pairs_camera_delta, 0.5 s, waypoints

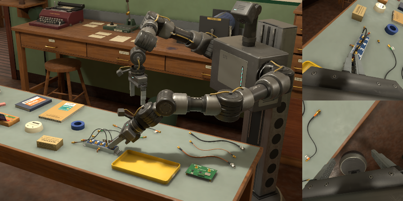R -64 -12 1951, -2 92 40, -44 -36 82, 110. L -154 172 1635, -73 57 36, 15 -38 91, 7. Camera 849, 2 -92 -40

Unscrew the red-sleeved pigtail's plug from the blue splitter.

R: position x=+0 y=+0 z=+0 | L: position x=+1 y=-3 z=+0 rotation rx=+1.5 ry=-31.0 rz=-13.0 grip=+10
